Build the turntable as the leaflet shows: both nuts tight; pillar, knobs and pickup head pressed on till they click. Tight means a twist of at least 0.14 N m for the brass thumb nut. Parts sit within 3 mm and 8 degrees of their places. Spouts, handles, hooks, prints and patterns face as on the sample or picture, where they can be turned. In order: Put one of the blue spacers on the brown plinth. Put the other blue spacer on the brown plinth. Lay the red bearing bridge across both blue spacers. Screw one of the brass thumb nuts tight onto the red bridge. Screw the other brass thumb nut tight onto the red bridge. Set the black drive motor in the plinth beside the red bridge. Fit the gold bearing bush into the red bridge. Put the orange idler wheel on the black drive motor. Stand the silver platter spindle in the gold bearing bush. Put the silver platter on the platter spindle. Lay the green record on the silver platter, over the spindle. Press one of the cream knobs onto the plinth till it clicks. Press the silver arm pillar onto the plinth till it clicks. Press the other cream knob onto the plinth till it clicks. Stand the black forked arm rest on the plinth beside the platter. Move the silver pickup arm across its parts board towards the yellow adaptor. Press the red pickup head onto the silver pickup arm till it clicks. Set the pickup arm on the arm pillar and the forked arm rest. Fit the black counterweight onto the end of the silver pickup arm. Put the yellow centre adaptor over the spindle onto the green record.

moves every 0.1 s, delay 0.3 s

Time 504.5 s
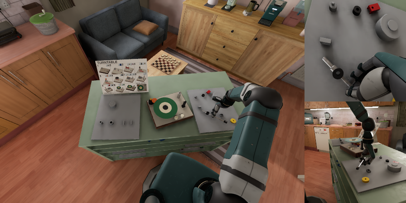C559 R614717355470580448539560570003t515538625i523557625m507555625e592593308 E532558

R500506499509500495500t499506498m499496498
R499504498511500494500t499505498
R499502498512500493500
R498502497513500493500
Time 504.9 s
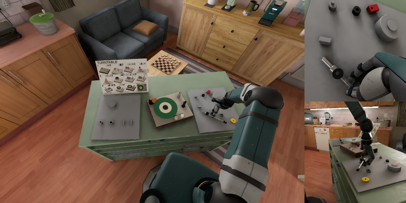C559 R614720355474585454542553574004t515538624i524557625m507556626e591591307 E532558

R498501497513500492500m500497499
R499501497513500493500t500505499i500498499
R499501498513500493500
R499501498512500493500
